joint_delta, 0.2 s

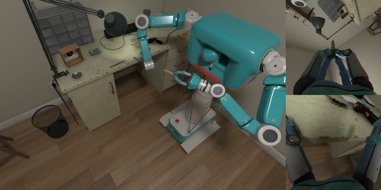R joints 77 60 -124 110 78 -97 -59, 249 -490 722, -43 -77 -48, -75 59 -28, 126, tips 0 -104 100, 104 0 100, 0 104 100, -104 0 100. L joints 39 39 -48 134 7 -28 50, 401 -14 994, 48 -87 7, -4 -10 -99, 3, tips 0 8 122, 5 0 122, 0 -9 123, -5 0 123. Torso joints 358. Camera 881 372 1540, -37 -52 -77, -82 57 1

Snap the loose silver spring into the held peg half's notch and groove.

R498498501498500500501500t500499498i501500498m500501498r498500498 L500500500500500500500497t499477483i470495473m498537465r535495466
